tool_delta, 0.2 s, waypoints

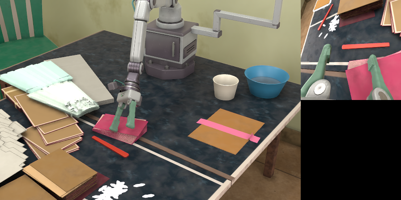R -101 756 1174, -20 66 -72, -55 53 64, 100. Camera 1333, 0 49 87, 100 1 0

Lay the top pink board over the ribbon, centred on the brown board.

R499501501
